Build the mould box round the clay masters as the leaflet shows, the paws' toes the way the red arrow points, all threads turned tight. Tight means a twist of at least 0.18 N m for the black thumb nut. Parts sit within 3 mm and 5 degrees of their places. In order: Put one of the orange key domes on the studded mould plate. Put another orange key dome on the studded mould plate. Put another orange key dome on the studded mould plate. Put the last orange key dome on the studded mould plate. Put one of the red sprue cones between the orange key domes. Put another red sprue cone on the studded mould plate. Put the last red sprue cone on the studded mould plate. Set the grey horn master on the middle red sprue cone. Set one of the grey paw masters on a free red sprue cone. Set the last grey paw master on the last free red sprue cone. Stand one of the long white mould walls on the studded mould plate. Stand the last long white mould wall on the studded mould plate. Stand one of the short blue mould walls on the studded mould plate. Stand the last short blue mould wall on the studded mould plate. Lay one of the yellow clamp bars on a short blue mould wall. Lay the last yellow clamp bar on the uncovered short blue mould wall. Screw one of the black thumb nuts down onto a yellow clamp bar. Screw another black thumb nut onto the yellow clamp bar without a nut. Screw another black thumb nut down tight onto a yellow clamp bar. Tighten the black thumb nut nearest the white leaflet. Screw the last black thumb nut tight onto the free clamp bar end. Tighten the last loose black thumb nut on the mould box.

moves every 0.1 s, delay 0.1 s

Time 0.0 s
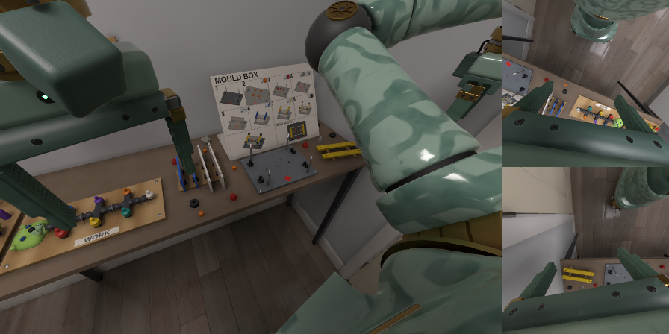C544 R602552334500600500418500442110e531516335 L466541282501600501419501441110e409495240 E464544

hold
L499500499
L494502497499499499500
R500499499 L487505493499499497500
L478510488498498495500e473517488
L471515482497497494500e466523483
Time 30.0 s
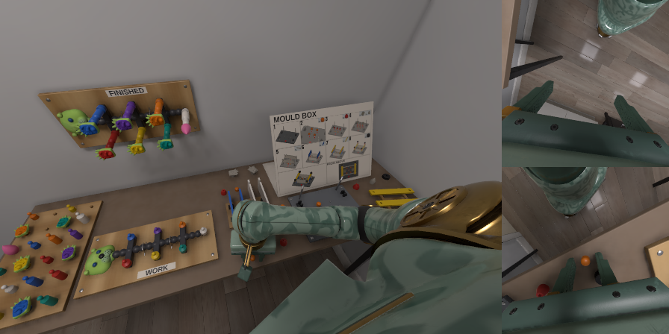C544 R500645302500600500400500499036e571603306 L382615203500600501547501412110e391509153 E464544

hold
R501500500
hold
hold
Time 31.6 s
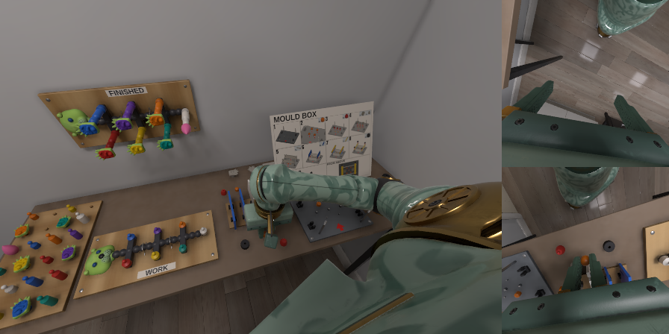C544 R511626314499600500403499477015e581589317 L382615203500600501547501412110e391509153 E464544

R537494537501482499500e533480490
R539495536501482499500e531481488
R541497533501482500500e529483484
R542498530501482500500e527485482
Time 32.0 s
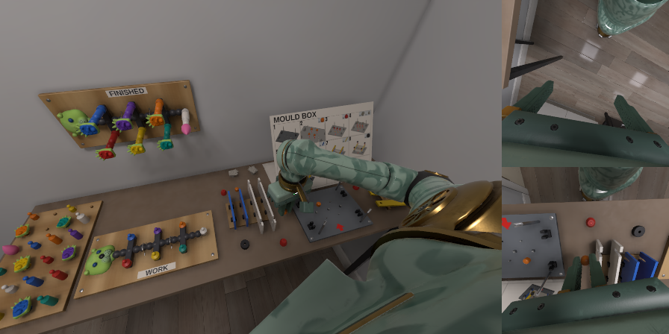C544 R529623332500600499414500449015e599578310 L382615203500600501547501412110e391509153 E464544

R544501527501482499500e523492478
R546504524501483499500e517503473
R547510520501483499500e512514469
R547516517501484499500e505521468
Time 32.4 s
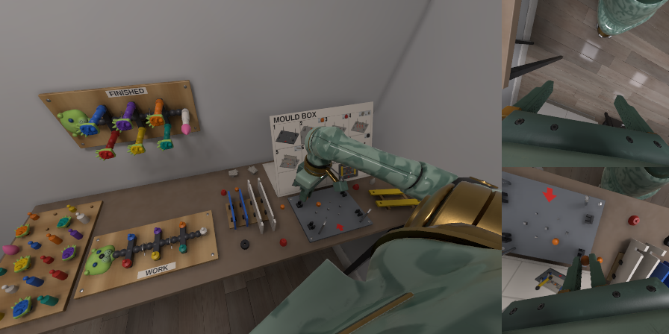C544 R545623342499600500428499431015e606577302 L382615203500600501547501412110e391509153 E464544

R546522515501486499500e499524470
R543525512500487499500e495524474
R534523509500490499500
R524518506501493499500
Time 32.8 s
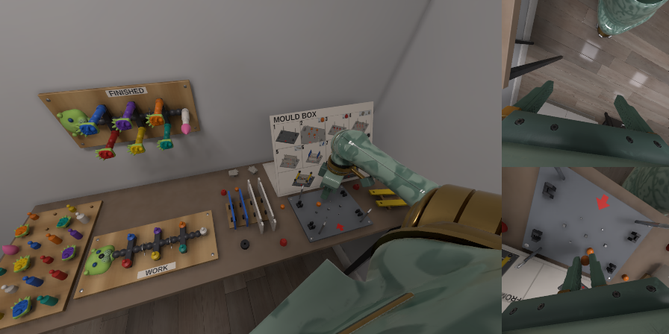C544 R567632349499600500447499415015e606588288 L382615203500600501547501412110e391509153 E464544

R513511502501496499500
hold
hold
hold
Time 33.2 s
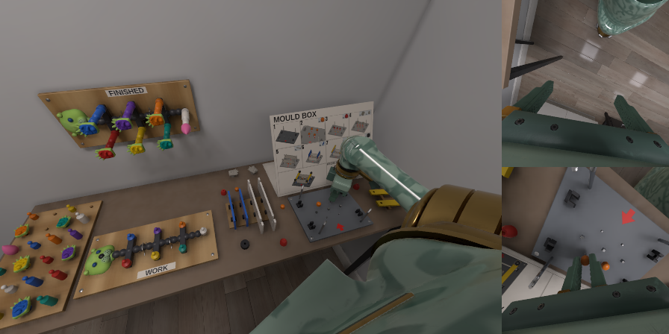C544 R572636350500600501451500413015e605590286 L382615203500600501547501412110e391509153 E464544

R499505500
R499509499499500499500
R500510499
R500509500500500500500
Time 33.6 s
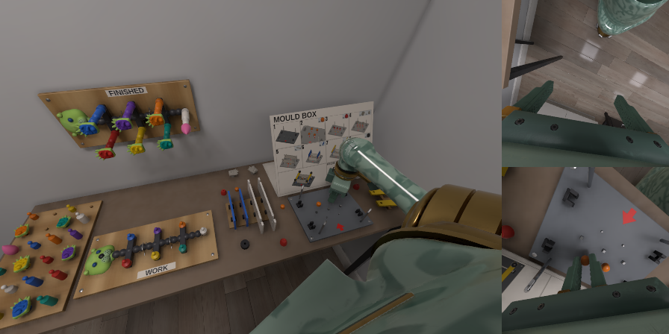C544 R571639350501600500451500413015e604591286 L382615203500600501547501412110e391509153 E464544

R500508500
R500507500e494507496
R500504500
hold
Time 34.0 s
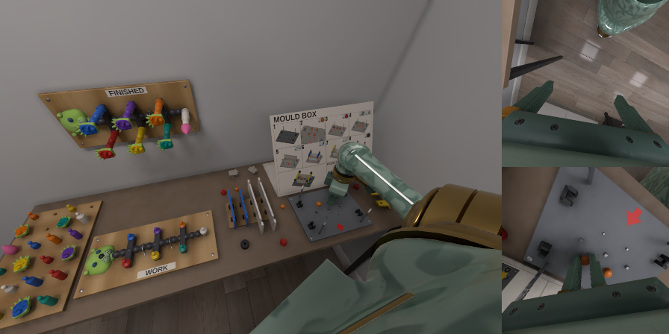C544 R571642350500600500451500413015e602593285 L382615203500600501547501412110e391509153 E464544

hold
hold
R500500500
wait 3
R500500500500500500510
R500500500500500500507
